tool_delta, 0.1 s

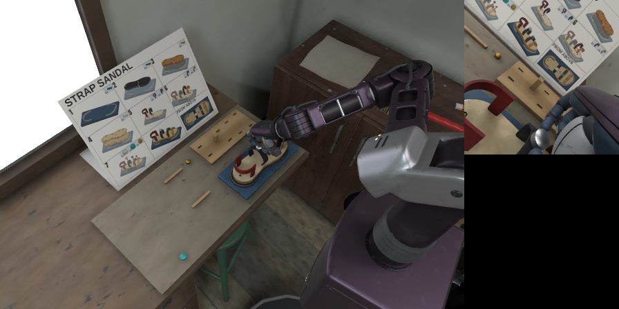R 103 861 643, 0 100 0, -74 0 67, 13, tips 13 21 91, 15 55 91, 5 37 53, -9 35 47, -18 35 42. Base. Camera 960, 3 81 58, 100 -3 0

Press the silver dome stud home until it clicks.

R500500499500500500501t501501499i500502500m500499504r500499503l500499503 B500500500
